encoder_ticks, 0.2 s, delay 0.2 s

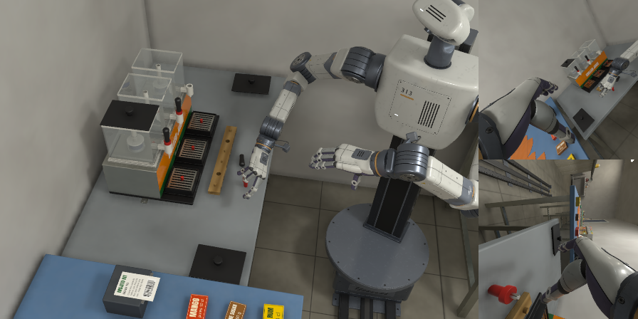R joints -40 44 19 119 37 -26 -45, 417 -450 101, 53 -47 -71, 71 70 6, 96, tips 15 -12 123, 23 102 126, 6 106 125, -10 40 66, -21 39 60. L joints 84 7 -42 69 97 -82 -31, 573 -88 525, 0 -36 -93, 0 93 -36, 96, tips 15 12 123, 21 -106 124, 4 -106 125, -13 -107 122, -28 -104 102. Torso joints 688. Base. Camera 1471 165 1527, -59 -35 -73, -52 85 1
1598,2549,2264,3401,2466,1751,1532,96,15,-12,123,23,102,126,6,106,125,-10,40,66,-21,39,60,3007,2132,1571,2831,3148,1119,1701,96,15,12,123,21,-106,124,4,-106,125,-13,-107,122,-28,-104,102,688,0,0,2048

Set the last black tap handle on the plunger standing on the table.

1607,2432,2317,3420,2426,1691,1603,72,15,5,124,24,89,126,6,88,125,-10,40,66,-21,39,59,3007,2132,1571,2830,3148,1119,1700,96,15,12,123,21,-106,124,4,-106,125,-13,-107,122,-28,-104,102,688,0,0,2048
